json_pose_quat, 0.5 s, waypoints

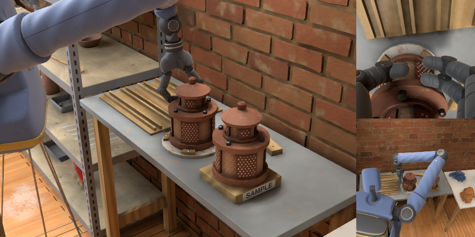R 633 -54 116, 10 -12 -99, 97 23 7, 18, tips 0 -21 159, 15 19 160, -15 19 160. Base. Camera 332 -1576 826, 16 88 -45, 98 -20 -3
{"arm": {"position": [0.633, -0.054, 0.116], "rotation": [0.075, 0.621, 0.780, -0.016], "gripper": 0.018, "thumb": [0.000, -0.021, 0.159], "index": [0.015, 0.019, 0.160], "middle": [-0.015, 0.019, 0.160]}, "base": [0.000, 0.000, 0.000]}

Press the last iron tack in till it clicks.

{"arm": {"position": [0.633, -0.058, 0.117], "rotation": [0.074, 0.621, 0.780, -0.015], "thumb": [0.000, -0.022, 0.159], "middle": [-0.015, 0.020, 0.161]}}
